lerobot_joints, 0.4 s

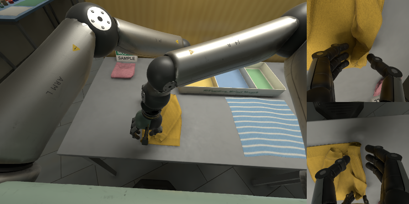R joints 106 12 -101 123 -65 6 113, 351 49 73, -2 17 -98, 1 98 17, 34, tips 0 -27 145, 23 25 147, 0 25 147, -23 25 146. L joints 108 -12 -131 66 -75 29 71, 583 37 38, 0 31 -95, 0 95 31, 40, tips 0 30 145, 23 -28 147, 0 -28 146, -23 -28 147. Torso joints 662. Base. Head 3 52. Camera 130 3 562, 61 3 -79, 5 -100 0
{"right_j1.pos": 106.3, "right_j2.pos": 11.5, "right_j3.pos": -101.2, "right_j4.pos": 123.5, "right_j5.pos": -65.0, "right_j6.pos": 5.9, "right_j7.pos": 113.1, "right_grip.pos": 27, "right_thumb_x.pos": 0.0, "right_thumb_y.pos": -26.9, "right_thumb_z.pos": 145.0, "right_index_x.pos": 23.0, "right_index_y.pos": 24.8, "right_index_z.pos": 146.9, "right_middle_x.pos": 0.0, "right_middle_y.pos": 25.3, "right_middle_z.pos": 146.7, "right_ring_x.pos": -23.0, "right_ring_y.pos": 25.0, "right_ring_z.pos": 146.5, "left_j1.pos": 108.0, "left_j2.pos": -11.7, "left_j3.pos": -130.7, "left_j4.pos": 65.7, "left_j5.pos": -74.8, "left_j6.pos": 29.1, "left_j7.pos": 71.2, "left_grip.pos": 32, "left_thumb_x.pos": 0.0, "left_thumb_y.pos": 29.8, "left_thumb_z.pos": 144.6, "left_index_x.pos": 23.0, "left_index_y.pos": -28.0, "left_index_z.pos": 146.9, "left_middle_x.pos": 0.0, "left_middle_y.pos": -28.2, "left_middle_z.pos": 146.5, "left_ring_x.pos": -23.0, "left_ring_y.pos": -27.7, "left_ring_z.pos": 146.6, "t1.pos": 662.2, "forward.pos": 0.0, "left.pos": 0.0, "turn_left.pos": 0.0, "pan.pos": 2.9, "tilt.pos": 52.0}

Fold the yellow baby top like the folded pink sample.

{"right_j1.pos": 106.3, "right_j2.pos": 11.5, "right_j3.pos": -101.2, "right_j4.pos": 123.5, "right_j5.pos": -65.0, "right_j6.pos": 5.9, "right_j7.pos": 113.2, "right_grip.pos": 27, "right_thumb_x.pos": 0.0, "right_thumb_y.pos": -27.3, "right_thumb_z.pos": 144.9, "right_index_x.pos": 23.0, "right_index_y.pos": 24.8, "right_index_z.pos": 147.1, "right_middle_x.pos": 0.0, "right_middle_y.pos": 26.2, "right_middle_z.pos": 146.6, "right_ring_x.pos": -23.0, "right_ring_y.pos": 25.4, "right_ring_z.pos": 146.4, "left_j1.pos": 108.4, "left_j2.pos": -9.9, "left_j3.pos": -129.5, "left_j4.pos": 67.3, "left_j5.pos": -74.0, "left_j6.pos": 28.4, "left_j7.pos": 71.7, "left_grip.pos": 32, "left_thumb_x.pos": 0.0, "left_thumb_y.pos": 30.3, "left_thumb_z.pos": 144.5, "left_index_x.pos": 23.0, "left_index_y.pos": -28.1, "left_index_z.pos": 146.9, "left_middle_x.pos": 0.0, "left_middle_y.pos": -28.1, "left_middle_z.pos": 146.5, "left_ring_x.pos": -23.0, "left_ring_y.pos": -27.9, "left_ring_z.pos": 146.6, "t1.pos": 662.2, "forward.pos": 0.0, "left.pos": 0.0, "turn_left.pos": 0.0, "pan.pos": 3.0, "tilt.pos": 52.0}
